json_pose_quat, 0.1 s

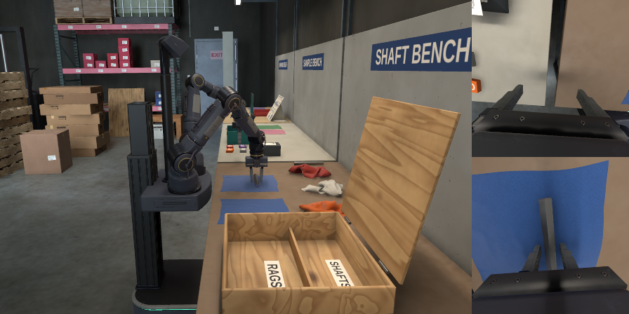R 412 5 818, 0 0 -100, 100 0 0, 38. L 333 453 941, 0 0 -100, 0 -100 0, 110. Base. Camera 295 -1817 1374, 1 97 -23, 100 -1 -1
{"right": {"position": [0.412, 0.005, 0.818], "rotation": [0.001, 0.708, 0.707, 0.002], "gripper": 0.038}, "left": {"position": [0.333, 0.453, 0.941], "rotation": [0.001, 1.000, 0.000, -0.001], "gripper": 0.110}, "base": [0.000, 0.000, 0.000]}

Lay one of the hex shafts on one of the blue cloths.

{"right": {"position": [0.412, 0.005, 0.817], "rotation": [0.000, 0.707, 0.707, 0.001], "gripper": 0.040}}
